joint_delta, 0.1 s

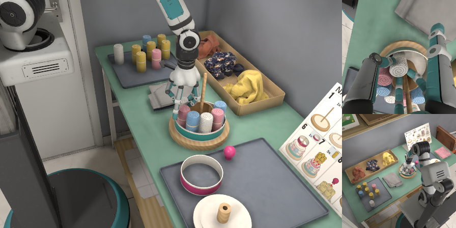R joints 20 40 111 0 28 5, 515 -168 903, 0 0 -100, 90 -43 0, 38, tips 0 -26 146, 100 -32 140, 16 22 145, -16 22 146, -94 -31 143. Torso joints 783. Base. Camera 91 -933 1574, 34 69 -65, 91 -42 3

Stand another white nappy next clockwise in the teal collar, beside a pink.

R500501499500500500485t500501500i500500500m500499500r501498499l500500500 B500500500
